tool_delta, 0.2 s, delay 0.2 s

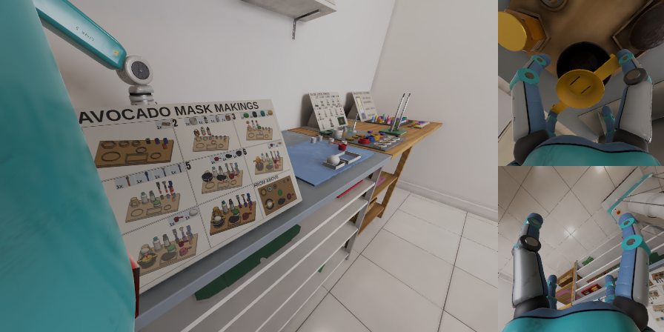R 506 -55 -173, 0 100 0, -64 0 77, 126, tips 0 -73 123, 72 0 123, 0 72 123, -72 0 123. L -303 172 509, 1 100 1, 66 -1 75, 123, tips 0 69 123, 62 0 124, 0 -68 123, -63 0 124. Base. Head 50 25. Camera 292, 0 42 91, 100 0 0

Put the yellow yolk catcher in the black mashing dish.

R500500501t500500500m500500500r500500500 L497506538500501500485t500497501i500500500m500505501r500500500
